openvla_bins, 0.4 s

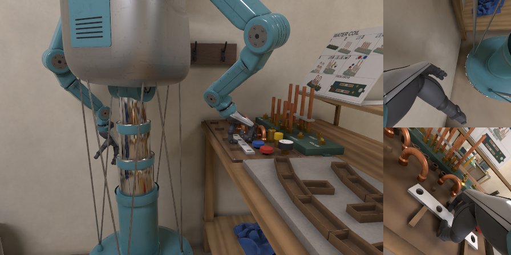R 186 65 998, 0 97 25, 99 -2 10, 15, tips 17 26 106, 17 67 108, 7 45 63. L -397 149 1243, -28 94 -22, -44 -32 -84, 96, tips 15 12 123, 21 -106 124, 4 -106 125. Base. Camera 1078, 0 -97 -25

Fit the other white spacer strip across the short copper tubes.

128 112 125 128 128 128 0 128 124 130 128 131 129 128 129 128 128 128 128 128 128 128 255 128 128 128 128 128 128 128 128 128 128 128 128
